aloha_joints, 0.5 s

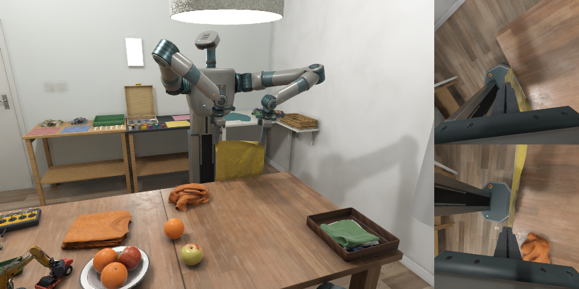R joints 117 15 -129 129 113 -48 1, 368 -62 256, -24 0 -97, 97 0 -24, 2. L joints 106 46 -125 136 96 -67 154, 366 226 222, -24 0 -97, 92 -31 -23, 2. Torso joints 782. Base. Camera 1727 -477 712, -91 28 -32, 30 96 0
[1.849, 0.802, -2.175, 2.366, 1.671, -1.178, 2.693, 0.02, 2.049, 0.259, -2.249, 2.244, 1.966, -0.841, 0.014, 0.01, 0.782, 0.000, 0.000, 0.000]

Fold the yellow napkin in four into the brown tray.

[1.827, 0.786, -2.178, 2.286, 1.556, -1.153, 2.679, 0.00, 1.994, 0.283, -2.237, 2.155, 1.814, -0.894, 0.034, 0.00, 0.782, 0.000, 0.000, 0.000]
